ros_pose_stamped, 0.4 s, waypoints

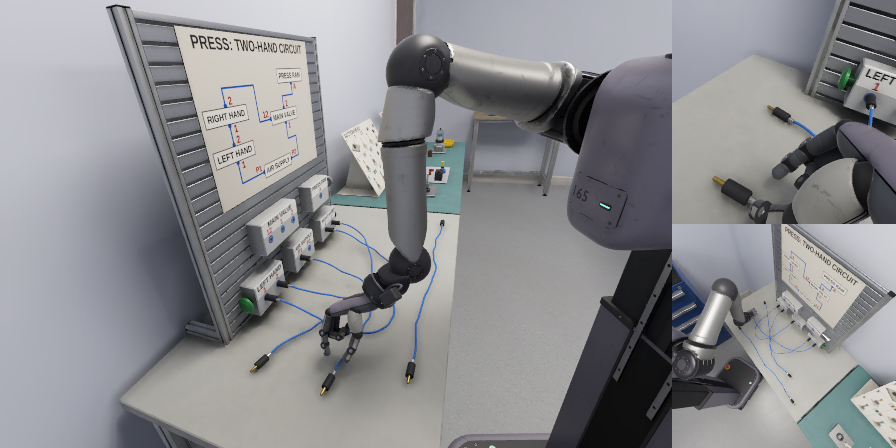R 482 4 46, 23 51 -83, 91 -41 0, 13, tips 13 22 104, 13 57 105, 5 36 62, -8 34 55. Base. Camera 437 380 479, 6 -90 -44, -100 -3 -8
pose: {position: {x: 0.4817, y: 0.0044, z: 0.0464}, orientation: {x: -0.803, y: -0.518, z: -0.245, w: 0.160}}
gripper: {position: 0.0127}
thumb: {thumb_x: 0.0127, thumb_y: 0.0215, thumb_z: 0.1043}
index: {index_x: 0.0127, index_y: 0.0572, index_z: 0.1055}
middle: {middle_x: 0.0054, middle_y: 0.0365, middle_z: 0.0619}
ring: {ring_x: -0.0085, ring_y: 0.0339, ring_z: 0.0554}
base: {forward: 0.0000, left: 0.0000, turn_left: 0.000}

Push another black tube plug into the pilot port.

pose: {position: {x: 0.4949, y: 0.0261, z: 0.0152}, orientation: {x: -0.810, y: -0.505, z: -0.252, w: 0.159}}
gripper: {position: 0.0128}
thumb: {thumb_x: 0.0130, thumb_y: 0.0212, thumb_z: 0.1042}
index: {index_x: 0.0125, index_y: 0.0576, index_z: 0.1054}
middle: {middle_x: 0.0054, middle_y: 0.0366, middle_z: 0.0621}
ring: {ring_x: -0.0085, ring_y: 0.0333, ring_z: 0.0558}
